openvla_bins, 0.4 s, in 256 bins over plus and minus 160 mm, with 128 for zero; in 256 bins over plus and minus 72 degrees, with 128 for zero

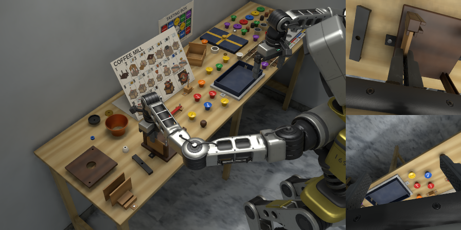R 360 -170 1296, 0 71 70, -86 36 -36, 110. L -80 98 1414, 1 71 70, 63 -54 55, 4. Base. Camera 1140, 0 -71 -70

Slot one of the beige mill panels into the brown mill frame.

128 128 128 128 128 128 255 128 128 128 128 128 128 44 128 128 128
